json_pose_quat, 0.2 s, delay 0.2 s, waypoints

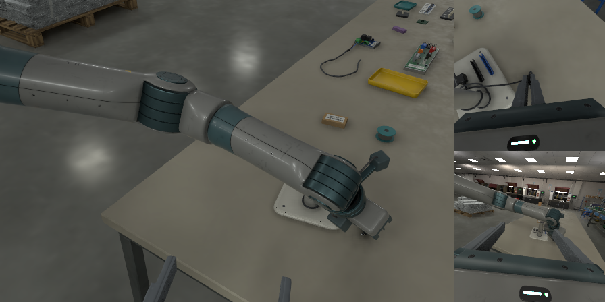R 572 -98 1035, 26 96 -7, 96 -26 -2, 128. L 877 170 820, 50 35 -79, 58 -82 0, 8. Camera 556 -410 1465, 5 80 -60, 100 -6 0
{"right": {"position": [0.572, -0.098, 1.035], "rotation": [0.420, -0.586, -0.438, -0.537], "gripper": 0.128}, "left": {"position": [0.877, 0.170, 0.820], "rotation": [0.098, -0.902, -0.286, -0.309], "gripper": 0.008}}

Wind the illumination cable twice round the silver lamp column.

{"right": {"position": [0.572, -0.099, 1.035]}, "left": {"position": [0.876, 0.170, 0.820], "rotation": [0.096, -0.902, -0.285, -0.308], "gripper": 0.036}}
